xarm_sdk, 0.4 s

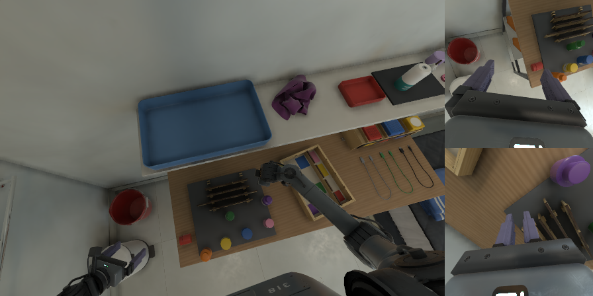R 347 -263 120, 12 -7 -99, -85 51 -14, 21. L 213 335 281, 38 -32 -87, -48 -87 11, 94. Base. Head -17 69. Camera 213 -16 1037, 35 -11 -93, -29 -96 0
right.set_servo_cartesian([346.5, -262.9, 119.8, -172.2, -0.1, -120.8])
right.set_gripper_position(188)
left.set_servo_cartesian([212.6, 334.7, 280.8, 172.4, -29.1, -25.0])
left.set_gripper_position(850)
base.move(0.0, 0.0, 0.0)
head.move(-17.0, 68.8)

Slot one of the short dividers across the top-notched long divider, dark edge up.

right.set_servo_cartesian([367.8, -151.6, 118.6, -169.8, -0.1, -103.4])
left.set_servo_cartesian([212.7, 334.8, 280.9, 172.4, -29.1, -25.0])
base.move(-0.1, 0.0, 0.0)
head.move(-16.9, 68.8)
